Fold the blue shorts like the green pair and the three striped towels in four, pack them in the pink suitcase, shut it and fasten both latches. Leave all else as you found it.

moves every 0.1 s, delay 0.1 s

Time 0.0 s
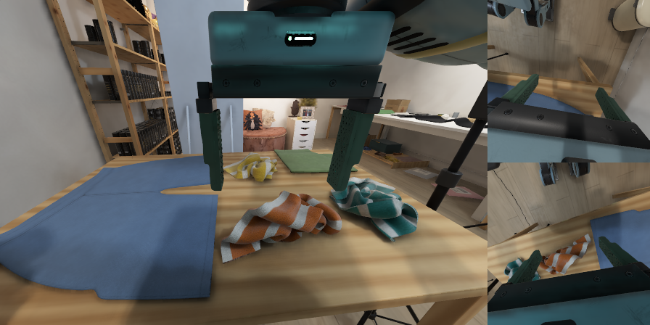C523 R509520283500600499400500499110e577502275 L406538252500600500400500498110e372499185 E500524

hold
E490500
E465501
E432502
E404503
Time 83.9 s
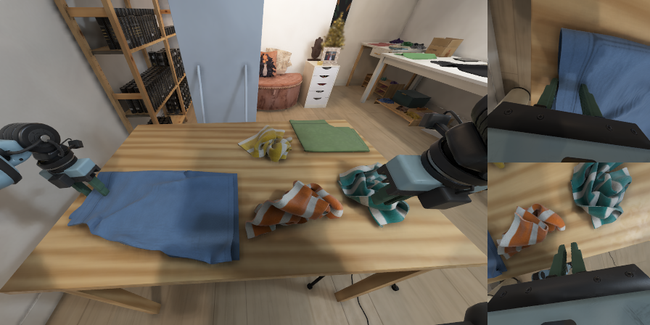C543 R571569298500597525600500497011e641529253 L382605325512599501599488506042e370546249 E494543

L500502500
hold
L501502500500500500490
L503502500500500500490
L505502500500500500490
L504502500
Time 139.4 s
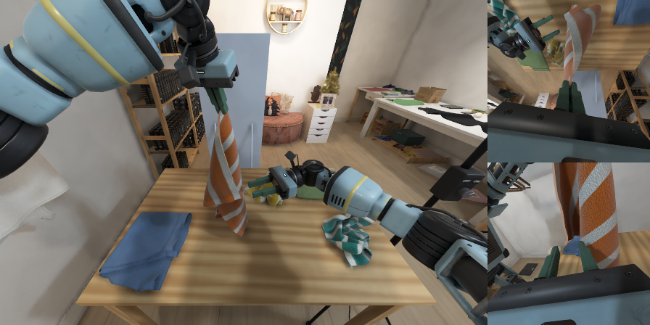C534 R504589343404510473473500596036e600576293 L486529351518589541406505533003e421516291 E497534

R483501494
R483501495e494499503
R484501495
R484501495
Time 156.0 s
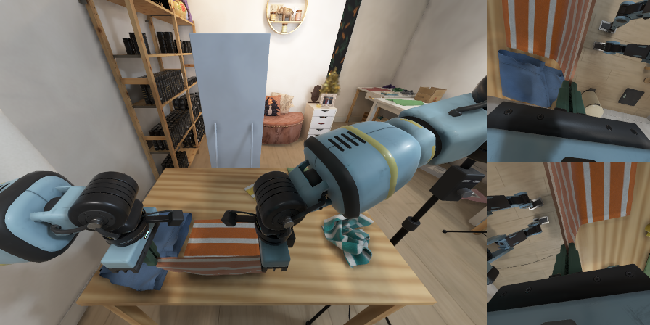C534 R513601297500600504497496600003e584513297 L446601295500600504503504400003e374554267 E497534

R500504516496500500500 L499504516496500501500
R500510519496500500500 L499511519496500500500
R500517521496500499500 L500518521496500500500
R500521522497500499500 L500520522496500500500
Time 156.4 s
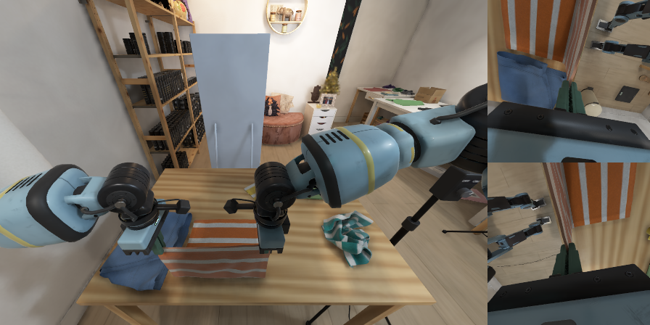C534 R513605305499600498497502600003e585518299 L446605303500600498503498400003e377556271 E497534

R500521523497500500500 L499520522497500500500
R500520523496500500500 L499521522497500500500
R500520522496500500500 L500521522497500500500
R500521522497500500500e491516506 L500521522496500500500
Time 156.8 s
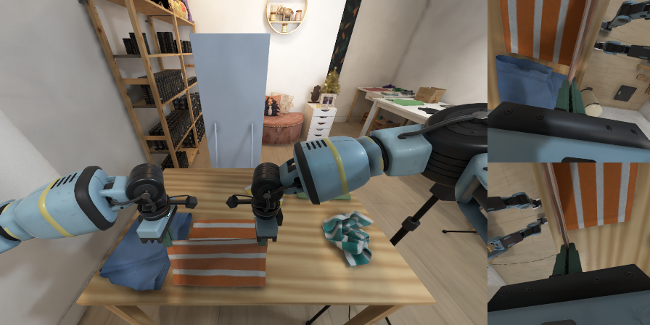C534 R513615316500600492497508600003e582529303 L446615314501600492504492400003e382561275 E497534

R500521522497500500500 L499520522496500501500
R500520522496500499500 L499520521496500501500
R500520523496500499500 L499520522497500500500
R500523524496500500500 L499523523497500500500
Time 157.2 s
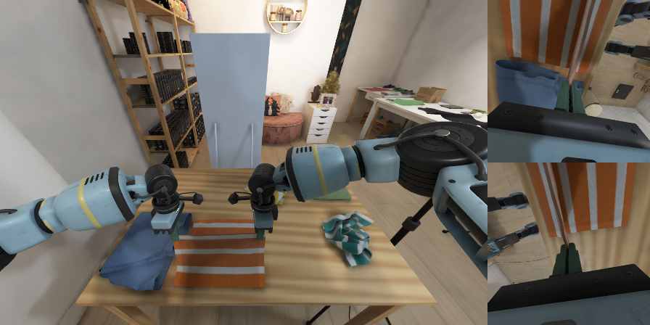C534 R513622324500599487497513599003e579534304 L445622322500599486504486401003e387563279 E497534

R500524524496500500500 L500524524496500500500
R500525524497500500500 L500525524496500500500
R500525525497500500500 L499525524496500500500
R500525525496500499500 L499525524496500500500
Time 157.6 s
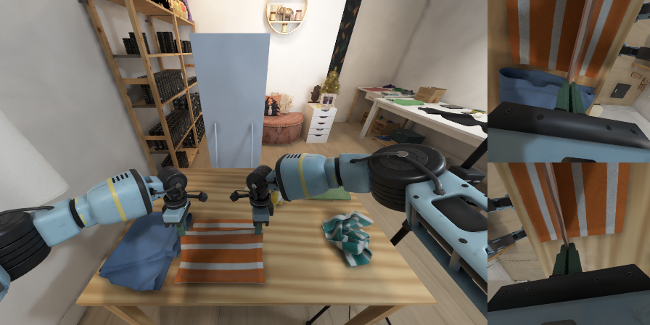C534 R512634336500598481497519598003e571548306 L445634333501598480504480402003e398569285 E497534

R500525525496500499500 L500524524497501501500
R499524524497500500500 L500523524497501501500
R500523523497500500500 L500522523497500500500
R500515516 L499515515
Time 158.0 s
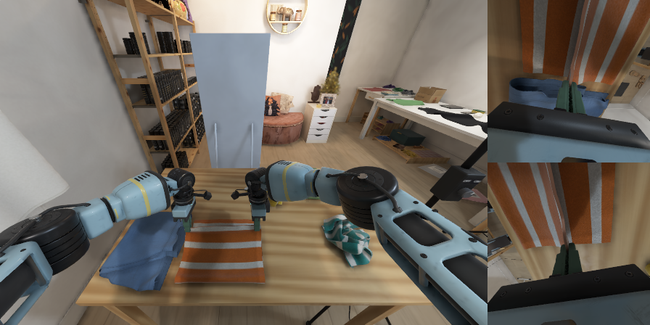C534 R512643345500597476497524597003e562558306 L445643342501597475503475403003e409572289 E497534

R500506506499500499500 L499507506499500501500
R500500501
hold
hold
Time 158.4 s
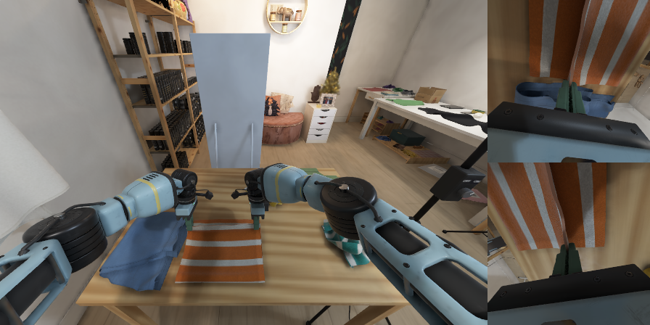C534 R512646347501597474497526597003e555564304 L445646345500597474503474404003e416573291 E497534

hold
hold
R501499501
hold
hold
